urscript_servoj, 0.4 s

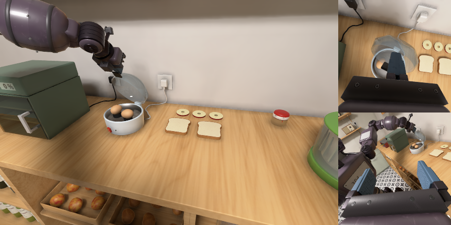R joints 53 40 -6 113 -52 71 -20, 495 -100 408, -28 96 -7, 94 26 -23, 94. L joints 75 120 -79 116 61 -57 -104, 493 638 265, 49 51 -71, 71 -71 -2, 0. Torso joints 241. Camera 338 -24 430, 43 75 -50, 86 -51 -2
servoj([0.9312, 0.6908, -0.1090, 1.9728, -0.9125, 1.2421, -0.3453]) # right
rq_move(0) # right
servoj([1.3084, 2.0948, -1.3747, 2.0248, 1.0697, -0.9868, -1.8075]) # left
rq_move(255) # left
set_torso([0.241])

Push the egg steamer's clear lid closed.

servoj([1.2260, 2.1884, -1.4741, 2.2477, 0.7913, -0.9255, -1.5145]) # left
